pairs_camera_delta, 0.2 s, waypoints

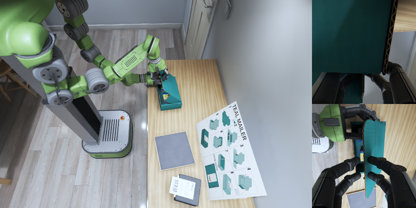R 27 -155 1034, 21 47 86, 97 -22 -12, 13, tips 18 -14 147, 18 15 147, -18 15 146, -18 -14 146. L 71 -186 1184, 98 -11 16, -18 -82 54, 0, tips 18 6 146, 18 -7 146, -18 -8 147, -18 5 146. Base. Camera 1867, -1 -51 -86

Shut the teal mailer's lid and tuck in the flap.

R: position x=-18 y=+11 z=+13 rotation rx=+0.0 ry=-0.1 rz=+0.0 grip=-1 thumb thumb_x=+0 thumb_y=+0 thumb_z=+0 index index_x=+0 index_y=+0 index_z=+0 | L: position x=+0 y=+0 z=+2 rotation rx=-0.1 ry=-0.2 rz=-0.1 thumb thumb_x=+0 thumb_y=-14 thumb_z=-7 index index_x=+0 index_y=+20 index_z=-10 middle middle_x=+0 middle_y=+24 middle_z=-12 ring ring_x=+0 ring_y=-25 ring_z=-16 | base forward=+0 left=+0 turn_left=+0.0
